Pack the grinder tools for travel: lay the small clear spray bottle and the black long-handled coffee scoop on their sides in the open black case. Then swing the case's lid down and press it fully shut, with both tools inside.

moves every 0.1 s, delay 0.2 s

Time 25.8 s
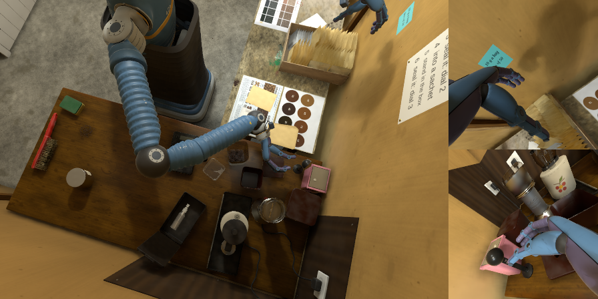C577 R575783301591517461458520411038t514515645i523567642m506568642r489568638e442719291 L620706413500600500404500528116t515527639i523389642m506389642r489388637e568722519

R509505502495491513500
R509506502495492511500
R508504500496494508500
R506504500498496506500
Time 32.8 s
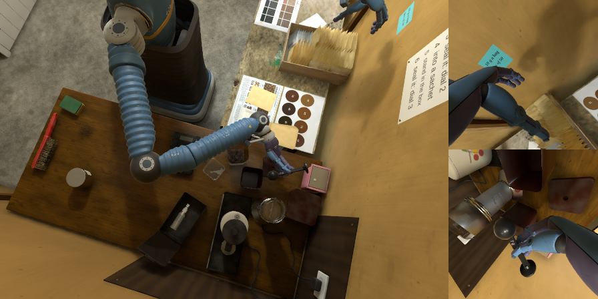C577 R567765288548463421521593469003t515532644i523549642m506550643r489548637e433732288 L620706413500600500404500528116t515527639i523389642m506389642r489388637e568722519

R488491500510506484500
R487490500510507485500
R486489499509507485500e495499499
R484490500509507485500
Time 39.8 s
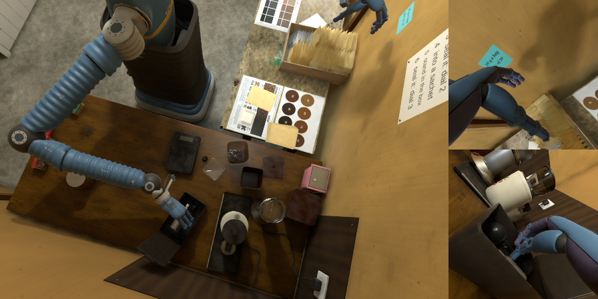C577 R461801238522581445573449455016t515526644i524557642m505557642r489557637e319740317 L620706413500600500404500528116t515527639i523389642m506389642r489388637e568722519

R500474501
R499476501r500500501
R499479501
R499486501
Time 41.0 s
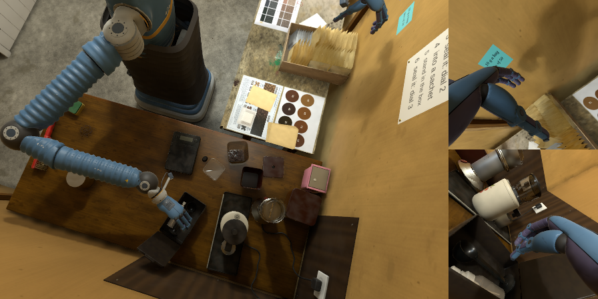C577 R461788238522581445574449455015t515527644i523557642m505557642r489557638e317732318 L620706413500600500404500528116t515527639i523389642m506389642r489388637e568722519

hold
hold
R496488497500504498500t500497500i500503500m501503500r500503500
R493477493500508497500t500493500i500506500m501506500r500507500
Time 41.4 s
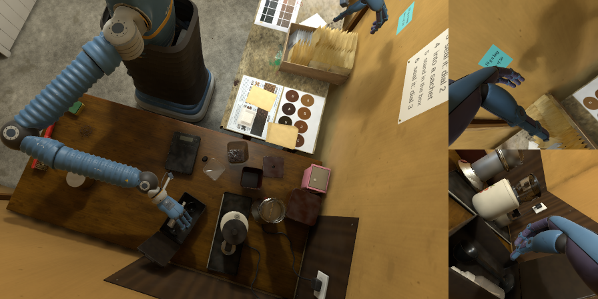C577 R461788238522581445574449455015t515527644i523557642m505557642r489557638e317732318 L620706413500600500404500528116t515527639i523389642m506389642r489388637e568722519

R491469490501512497500t500490500i499509500m500509500r500510500
R490466488501515496500t500488500i500511500m500510500r500511500e505505496
R491467488501518496500t500491500i500509500m500508500r500508500
R492470488501519495500i500505500
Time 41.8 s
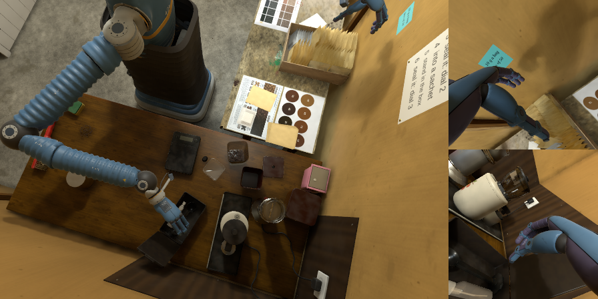C577 R458781235519580444567448447027t515521644i523562642m506563642r489564638e317732318 L620706413500600500404500528116t515527639i523389642m506389642r489388637e568722519

R494474490500519495500
R494477490500518496500
R495480491500518496500
R495480491500519496500
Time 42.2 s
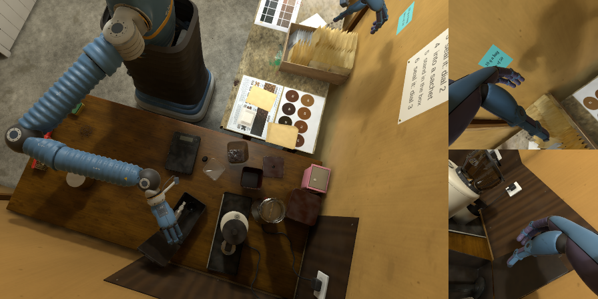C577 R455769229509581441547445431044t515512644i523571642m506571642r489572638e320735316 L620706413500600500404500528116t515527639i523389642m506389642r489388637e568722519

R494479491500519496500e521504484
R493476490501519495500
R489472488500519495500
R486468486500519495500
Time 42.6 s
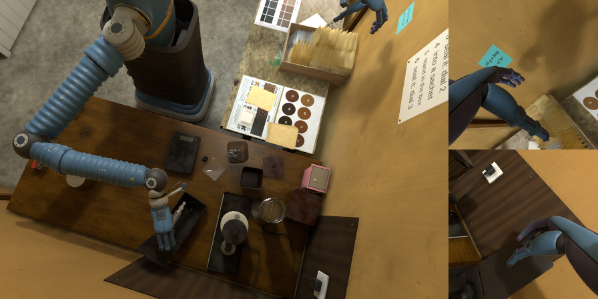C577 R452760225498581441521443420044t515512644i523571642m506571642r489572638e327736310 L620706413500600500404500528116t515527639i523389642m506389642r489388637e568722519

R484469485500518495500
R485473484501518496500
R487482485501518496500
R490490486501517496500
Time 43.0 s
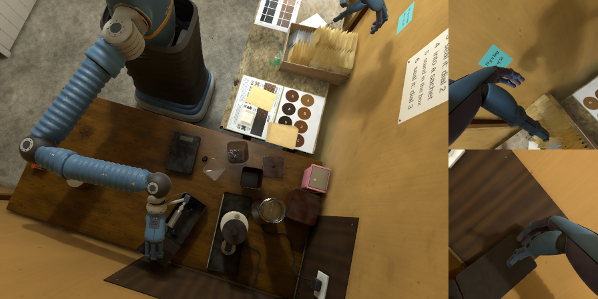C577 R445749218489582444494443418044t515512644i523571642m506571642r489572638e333736306 L620706413500600500404500528116t515527639i523389642m506389642r489388637e568722519

R492497488501515497500
R494501491502513498500
R495502494502510499500e516501491
R497501496501508499500
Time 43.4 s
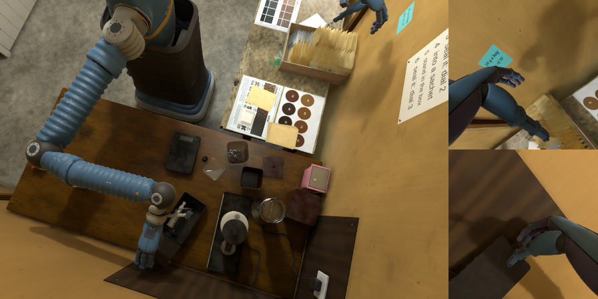C577 R441747212482584450472446420044t515512644i523571642m506571642r489572638e341735301 L620706413500600500404500528116t515527639i523389642m506389642r489388637e568722519

R498499498
hold
hold
R499498502
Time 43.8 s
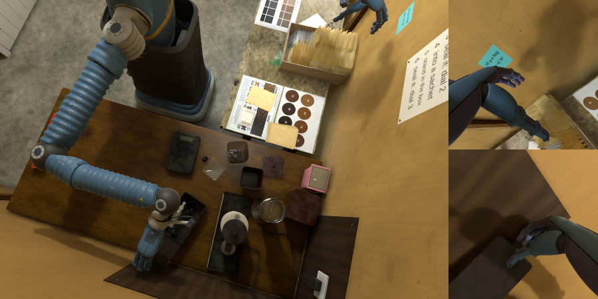C577 R440748211478585453464448422044t515512644i523571642m506571642r489572638e345735299 L620706413500600500404500528116t515527639i523389642m506389642r489388637e568722519

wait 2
R499508501500500499500
R499518501
R502518506501500499500
R507510512
